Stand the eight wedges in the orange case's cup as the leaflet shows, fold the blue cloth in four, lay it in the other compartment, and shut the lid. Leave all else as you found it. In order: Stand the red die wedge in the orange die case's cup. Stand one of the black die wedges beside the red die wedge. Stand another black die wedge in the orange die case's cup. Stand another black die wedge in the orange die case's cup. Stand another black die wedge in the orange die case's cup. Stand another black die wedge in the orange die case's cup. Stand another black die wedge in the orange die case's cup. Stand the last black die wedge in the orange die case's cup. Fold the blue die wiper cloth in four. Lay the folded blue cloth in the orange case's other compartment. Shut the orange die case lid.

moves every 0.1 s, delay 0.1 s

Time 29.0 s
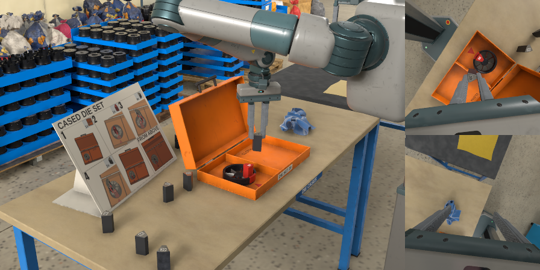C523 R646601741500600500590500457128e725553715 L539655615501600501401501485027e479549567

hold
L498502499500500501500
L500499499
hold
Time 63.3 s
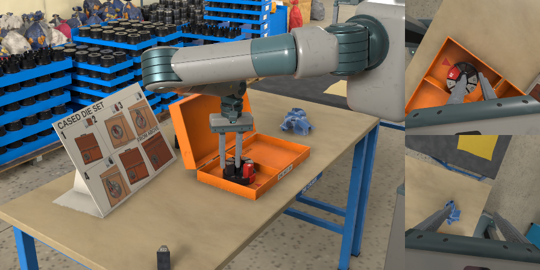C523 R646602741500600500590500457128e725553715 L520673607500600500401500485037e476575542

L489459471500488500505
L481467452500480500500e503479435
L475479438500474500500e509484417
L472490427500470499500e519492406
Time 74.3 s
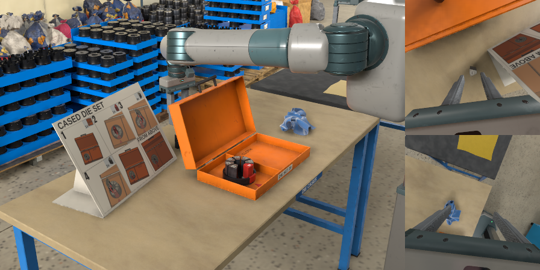C523 R646602741500600500590500457128e725553715 L477667672501600499426500432049e488576591

hold
hold
L500500498
hold
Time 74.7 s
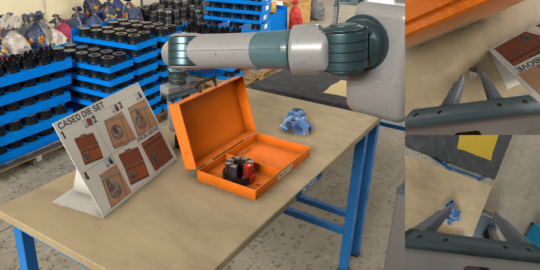C523 R646602741500600500590500457128e725553715 L477670672500600500426500432049e488577591

hold
hold
L500499497
hold
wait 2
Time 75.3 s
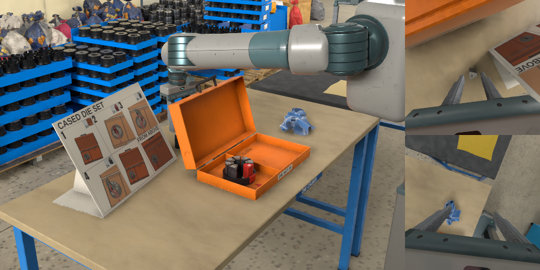C523 R646602741500600500590500457128e725553715 L477670672500600500426500432049e488577590

L499507498
L499515498
L499520498
L500517498
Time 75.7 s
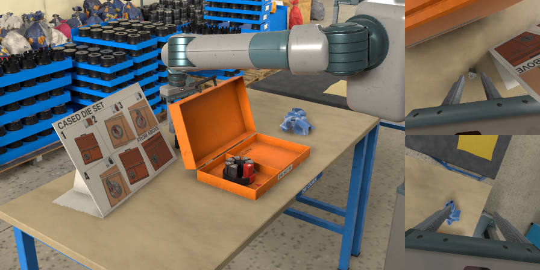C523 R646602741500600500590500457128e725553715 L477673671500600500426500432049e489579591

L500511498
L501506498500501500460
L501503499500501500460
L500501499500500500468
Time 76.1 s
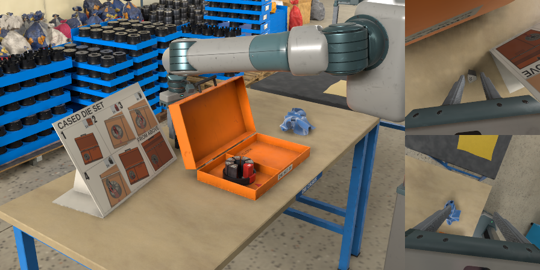C523 R646602741500600500590500457128e725553715 L477677671500600500426500433027e489581591

hold
L500496498
L497476496e496484498
L494451493501501500500
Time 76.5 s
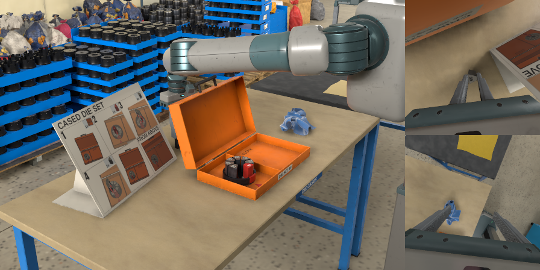C523 R646602741500600500590500457128e725553715 L477677671500600499426500433027e489580591

L490429490501505500500
L490421485501511499500
L490420482500520499500
L491421479500529498500
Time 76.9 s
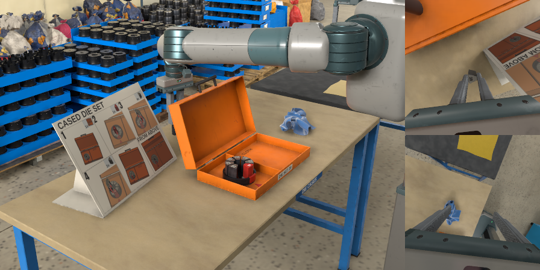C523 R646602741500600500590500457128e725553715 L474656668500600501422500438027e484566584

L494422476500535498500
L497423473501538498500
L502424468501539498500
L508427463500539497500
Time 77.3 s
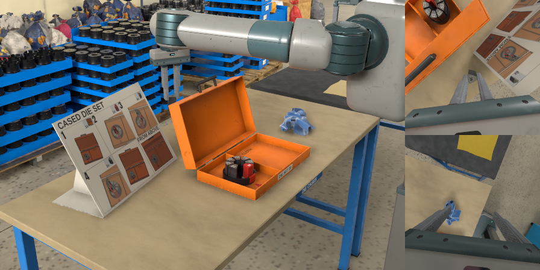C523 R646602741500600500590500457128e725553715 L472631661502600501404502471027e481554574

L517434456500539497500
L525442450499539497500e494473459
L535456444499539498500e494479455
L542470441499539498500e495486455
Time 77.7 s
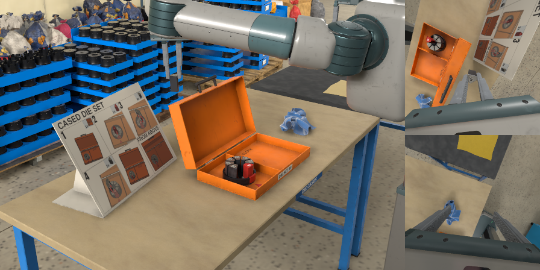C523 R646602741500600500590500457128e725553715 L477611647504600500401504514027e478545560

L549487440498539497500e495496456
L553500440498539497500e495505459
L556512442498540497500e496509465
L556520444498540497500e497513471
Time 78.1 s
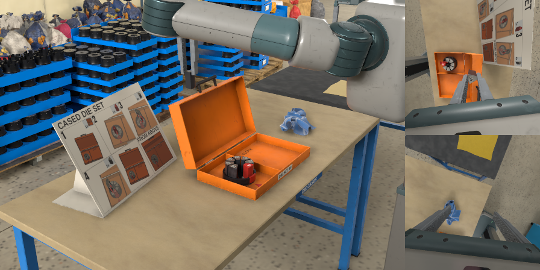C523 R646601741500600500590500457128e725553715 L493606629505600497416506555027e477544545

L555528447497539497500e497516477
L554534451497539498500e497518484
L551543456497539498500e497523493
L548550462498538498500e498525501
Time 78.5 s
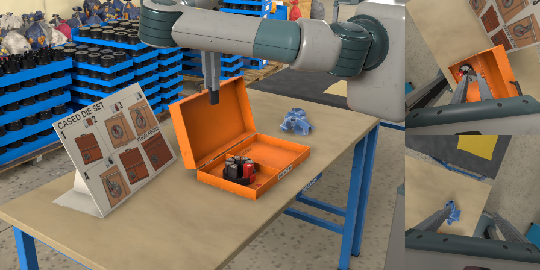C523 R646601741500600500590500457128e725553715 L510616613504600492448508585027e476550539

L543558469498533498500
L538564477498525498500
L532569485499516499500
L526570492
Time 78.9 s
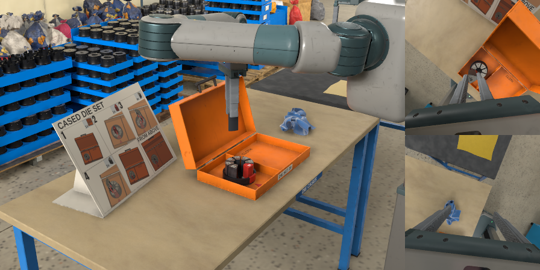C523 R646602741500600500590500457128e725553715 L524635603502599489481511597027e475561542

L517562497e502539516
L510549499e502530510
L505530499e502519506
Le501508503
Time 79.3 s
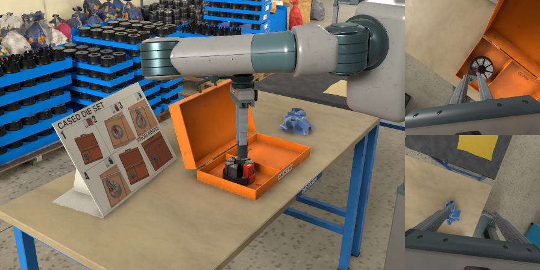C523 R646602741500600500590500457128e725553715 L529655603502599489485511598027e476572546

L501504499
hold
hold
hold
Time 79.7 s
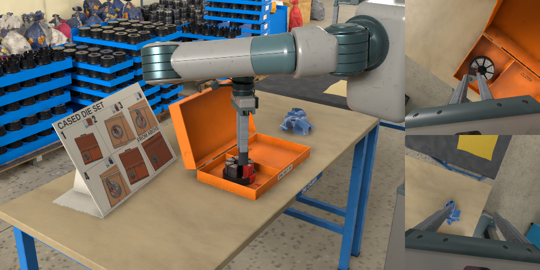C523 R646602741500600500590500457128e725553715 L530658603502599489485511598027e476573546

hold
L499504499
L499511500
L499520500
L499526500
